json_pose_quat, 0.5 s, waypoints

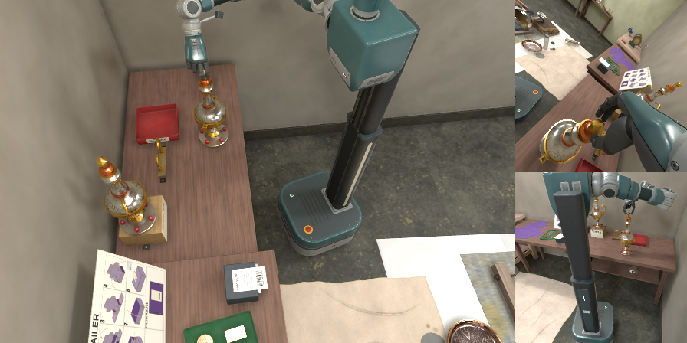R 472 -306 1129, 0 0 -100, 16 99 0, 32, tips 15 23 124, 24 70 125, 6 70 125, -10 40 66, -21 40 59. Base. Camera 669 761 2165, -19 -48 -86, -93 36 0
{"arm": {"position": [0.472, -0.306, 1.129], "rotation": [0.001, 0.083, 0.997, 0.001], "gripper": 0.032, "thumb": [0.015, 0.023, 0.124], "index": [0.024, 0.070, 0.125], "middle": [0.006, 0.070, 0.125], "ring": [-0.010, 0.040, 0.066], "little": [-0.021, 0.040, 0.059]}, "base": [0.000, 0.000, 0.000]}

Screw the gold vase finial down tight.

{"arm": {"rotation": [0.000, -0.158, 0.987, 0.002], "gripper": 0.026, "thumb": [0.015, 0.025, 0.124], "index": [0.024, 0.064, 0.125], "middle": [0.006, 0.063, 0.125], "little": [-0.022, 0.040, 0.058]}}
